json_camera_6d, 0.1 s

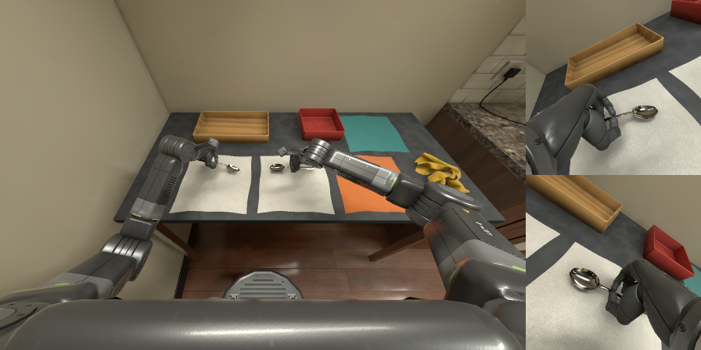R 122 -32 744, -14 60 79, 0 -80 60, 0, tips 18 36 106, 19 51 108, 7 44 66, -10 41 58, -22 41 53. L -191 -48 723, 26 58 77, 5 79 -61, 0, tips 17 -35 106, 19 -53 108, 6 -45 63, -10 -43 56, -22 -42 51. Base. Head 0 53. Camera 592, 0 -60 -80
{"right": {"position": [0.122, -0.032, 0.744], "rotation": [-0.990, -0.084, -0.114, -0.002, -0.797, 0.604], "gripper": 0.000, "thumb": [0.018, 0.036, 0.106], "index": [0.019, 0.051, 0.108], "middle": [0.007, 0.044, 0.066], "ring": [-0.010, 0.041, 0.058], "little": [-0.022, 0.041, 0.053]}, "left": {"position": [-0.191, -0.048, 0.723], "rotation": [0.966, -0.193, -0.174, 0.047, 0.789, -0.613], "gripper": 0.000, "thumb": [0.017, -0.035, 0.106], "index": [0.019, -0.053, 0.108], "middle": [0.006, -0.045, 0.063], "ring": [-0.010, -0.043, 0.056], "little": [-0.022, -0.042, 0.051]}, "base": [0.000, 0.000, 0.000], "head": [0.000, 0.918]}

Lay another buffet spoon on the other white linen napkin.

{"right": {"position": [0.123, -0.030, 0.747], "rotation": [-0.990, -0.084, -0.114, -0.002, -0.798, 0.603], "gripper": 0.000, "thumb": [0.019, 0.040, 0.104], "index": [0.020, 0.048, 0.106], "middle": [0.007, 0.044, 0.066], "ring": [-0.010, 0.042, 0.058], "little": [-0.021, 0.041, 0.053]}, "left": {"position": [-0.193, -0.041, 0.732], "rotation": [0.968, -0.181, -0.172, 0.039, 0.789, -0.614], "gripper": 0.000, "thumb": [0.017, -0.040, 0.103], "index": [0.020, -0.048, 0.105], "middle": [0.006, -0.045, 0.063], "ring": [-0.010, -0.042, 0.057], "little": [-0.022, -0.042, 0.050]}, "base": [0.000, 0.000, 0.000], "head": [0.000, 0.917]}
